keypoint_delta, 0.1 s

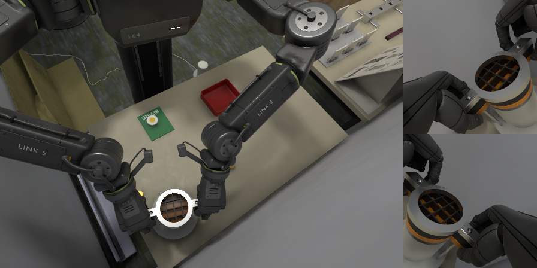R -71 586 44, 13 99 -3, 40 -9 -91, 14, tips 13 21 104, 20 49 105, 5 46 105, -8 34 48, -18 34 44. L 55 588 72, -11 99 -9, -1 9 100, 14, tips 13 -21 104, 20 -49 105, 5 -46 105, -8 -35 47, -18 -35 43. Base. Camera 722, 9 90 42, 99 -10 0

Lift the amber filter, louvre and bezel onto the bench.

R500494501505499487494502512t501512497i499494498m500493496r499501499l500501499 L500493500500499487500501515t500489498i499506498m500505498r500500500l500500500
